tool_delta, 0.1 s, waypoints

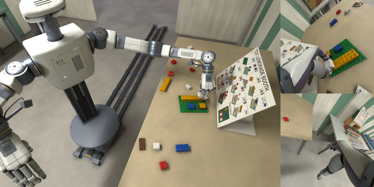R -371 565 188, 0 100 0, 64 0 -77, 96, tips 15 -12 123, 21 106 124, 4 106 125, -13 107 122, -28 104 102. L 341 782 651, -1 100 0, 3 0 100, 26, tips 14 -26 124, 24 -67 126, 7 -67 125, -10 -43 56, -22 -42 51. Base. Camera 838, -3 76 65, 100 3 0

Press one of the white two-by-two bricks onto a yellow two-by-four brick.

R500500500 L499501508501499497486t503471490i498516495m499514494r500500500l500500500 B500500500
